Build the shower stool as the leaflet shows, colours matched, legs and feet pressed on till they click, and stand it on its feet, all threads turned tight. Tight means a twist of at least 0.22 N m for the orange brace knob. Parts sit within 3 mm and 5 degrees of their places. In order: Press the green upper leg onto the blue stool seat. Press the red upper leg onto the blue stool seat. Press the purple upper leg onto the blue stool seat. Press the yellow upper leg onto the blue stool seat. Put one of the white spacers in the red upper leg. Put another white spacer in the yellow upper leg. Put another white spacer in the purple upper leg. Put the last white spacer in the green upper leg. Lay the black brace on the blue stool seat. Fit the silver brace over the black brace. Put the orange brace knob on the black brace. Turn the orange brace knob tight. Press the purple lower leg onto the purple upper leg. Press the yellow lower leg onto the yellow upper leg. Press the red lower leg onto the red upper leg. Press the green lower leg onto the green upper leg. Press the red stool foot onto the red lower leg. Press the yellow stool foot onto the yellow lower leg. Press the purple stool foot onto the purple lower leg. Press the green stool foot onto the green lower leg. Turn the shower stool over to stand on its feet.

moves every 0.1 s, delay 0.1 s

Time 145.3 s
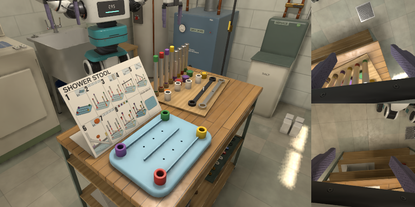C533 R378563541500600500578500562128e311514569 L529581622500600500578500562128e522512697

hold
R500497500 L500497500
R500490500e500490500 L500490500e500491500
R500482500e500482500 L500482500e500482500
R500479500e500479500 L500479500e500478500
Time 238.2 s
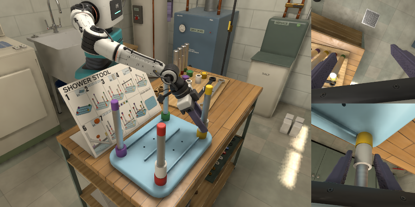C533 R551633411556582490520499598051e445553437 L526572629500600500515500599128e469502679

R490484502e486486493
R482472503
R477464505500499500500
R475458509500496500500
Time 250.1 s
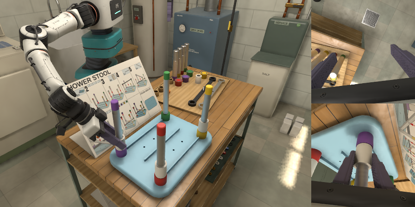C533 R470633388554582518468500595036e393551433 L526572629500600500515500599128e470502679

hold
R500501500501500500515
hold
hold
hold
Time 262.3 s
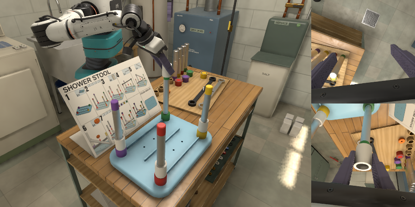C533 R514587443548582531445501584037e408544430 L526572629500600500515500599128e470502679

R500531500
R500537500
R500539500
R499540500
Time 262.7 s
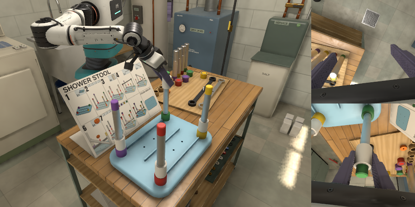C533 R514601443547582531445500584037e407545430 L526572629500600500515500599128e470502679

R500539499500500500500
R500539499
R500539500
R500536500
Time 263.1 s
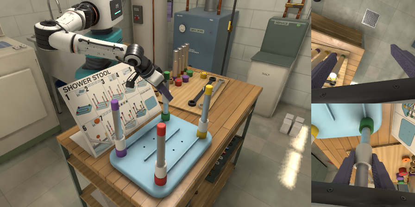C533 R514619442547582531445500583037e409547430 L526572629500600500515500599128e470502679

R500528499
R499520500
R500516500
R500513500
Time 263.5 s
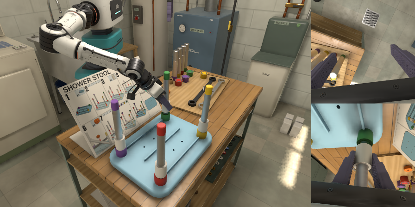C533 R514630443547582531445500583037e412549430 L526572629500600500515500599128e470502679

R500507500e504499499
Re502497499
R500501500
hold
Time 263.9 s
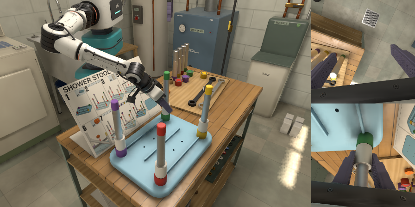C533 R514633442548582531445500584037e413549430 L525572629500600500515500599128e470502679

hold
R500501500500500500514
hold
hold
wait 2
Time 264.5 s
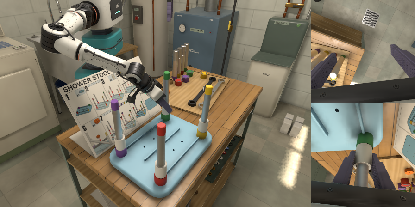C533 R514633442548582531445500583045e413549430 L525572629500600500515500599128e470502679

R500500500
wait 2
R496493497
R491484494500500500509
R485472490
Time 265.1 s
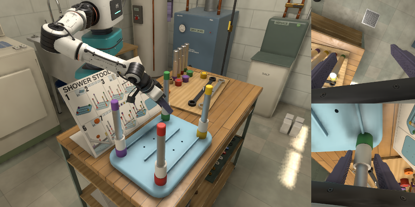C533 R513632442548582531445500583051e412548430 L526572629500600500515500599128e470502679

R481463488500501500500
R479457490501505500500
R480452495501509500500
R482450502501512499500
